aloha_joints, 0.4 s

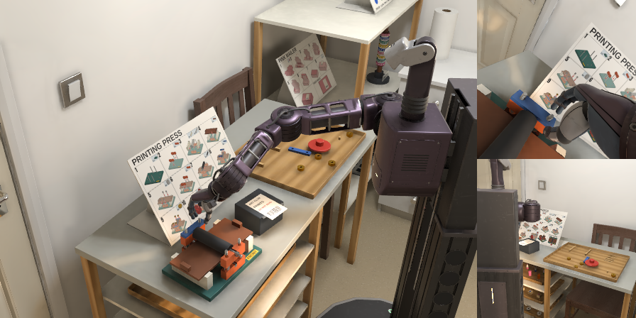R joints 85 -1 -104 59 52 -79 104, 627 38 114, 6 3 -100, 83 -55 3, 30, tips 13 18 104, 20 61 105, 6 61 105, -8 34 54, -18 33 47. Torso joints 636. Base. Camera 454 1290 1153, 4 -83 -55, -100 -5 0
[1.478, -0.015, -1.808, 1.028, 0.916, -1.372, 1.814, 0.37, 0.013, 0.018, 0.104, 0.020, 0.061, 0.105, 0.006, 0.061, 0.105, -0.008, 0.034, 0.054, -0.018, 0.033, 0.047, 0.636, 0.000, 0.000, 0.000]

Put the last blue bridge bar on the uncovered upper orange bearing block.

[1.610, 0.370, -1.908, 1.598, 0.891, -1.277, 1.800, 0.37, 0.013, 0.018, 0.104, 0.020, 0.061, 0.105, 0.006, 0.061, 0.105, -0.008, 0.034, 0.055, -0.018, 0.033, 0.049, 0.633, 0.000, 0.000, 0.000]
